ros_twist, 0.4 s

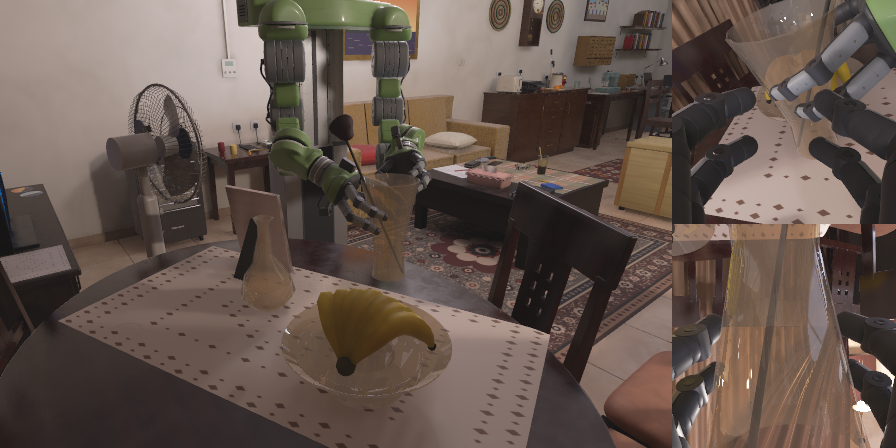R 623 -293 229, 82 38 -44, -42 91 0, 68, tips 19 -45 147, 18 40 146, -18 47 147, -18 -49 147. L 559 -194 260, 66 -72 -21, -74 -58 -33, 36, tips 18 26 147, 18 -26 147, -18 -26 147, -18 26 147. Camera 1243 -868 526, -76 55 -35, 59 81 -1

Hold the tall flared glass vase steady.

right_twist: {linear: {x: 0.061, y: 0.132, z: -0.116}, angular: {x: -0.01, y: 0.02, z: 0.47}}
right_gripper: {position: 0.053}
right_thumb: {thumb_x: 0.000, thumb_y: 0.000, thumb_z: 0.000}
right_index: {index_x: 0.000, index_y: 0.000, index_z: 0.000}
right_middle: {middle_x: 0.000, middle_y: 0.000, middle_z: 0.000}
right_ring: {ring_x: 0.000, ring_y: 0.000, ring_z: 0.000}
left_twist: {linear: {x: 0.000, y: 0.000, z: 0.000}, angular: {x: 0.00, y: 0.00, z: 0.00}}
left_gripper: {position: 0.037}
left_thumb: {thumb_x: 0.000, thumb_y: 0.000, thumb_z: 0.000}
left_index: {index_x: 0.000, index_y: 0.000, index_z: 0.000}
left_middle: {middle_x: 0.000, middle_y: 0.000, middle_z: 0.000}
left_ring: {ring_x: 0.000, ring_y: 0.000, ring_z: 0.000}
